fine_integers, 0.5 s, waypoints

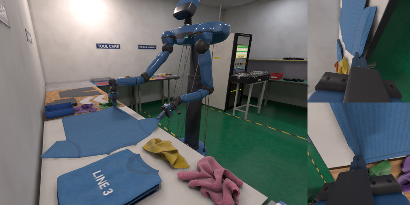R 640 -299 815, 0 0 -100, 100 0 0, 5. L 486 211 825, 89 10 -44, -44 -6 -90, 4. Base. Camera 1100 1085 1278, -52 -80 -29, -84 55 -1
63980,-29944,81529,-22168,-22234,-32,526,48558,21102,82496,-16210,14256,-8982,372,0,0,0

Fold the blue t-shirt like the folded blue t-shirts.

59456,-29954,82378,-22160,-22226,-16,662,44524,21019,84304,-16473,15269,-8704,607,-6,2,-1
